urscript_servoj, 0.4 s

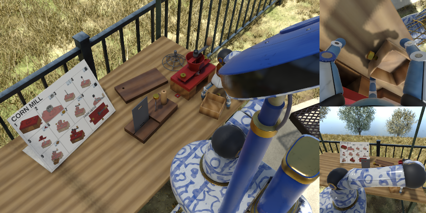R joints -82 -72 -116 99 -74 63 -113, 331 -399 37, -1 0 -100, -27 96 0, 136, tips 0 -76 147, 66 38 146, -65 38 146. Torso joints 580. Base. Camera -157 588 1233, 42 -47 -77, -74 -67 0
servoj([-1.4364, -1.2535, -2.0330, 1.7200, -1.2917, 1.0949, -1.9729])
rq_move(11)
set_thumb([0.000, -0.076, 0.147])
set_index([0.066, 0.038, 0.146])
set_middle([-0.065, 0.038, 0.146])
set_torso([0.580])
set_base([0.000, 0.000, 0.0000])

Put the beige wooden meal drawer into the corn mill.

servoj([-1.4356, -1.2531, -2.0339, 1.7248, -1.2958, 1.0911, -1.9682])
rq_move(17)
set_thumb([0.000, -0.073, 0.147])
set_index([0.062, 0.036, 0.146])
set_middle([-0.061, 0.036, 0.146])
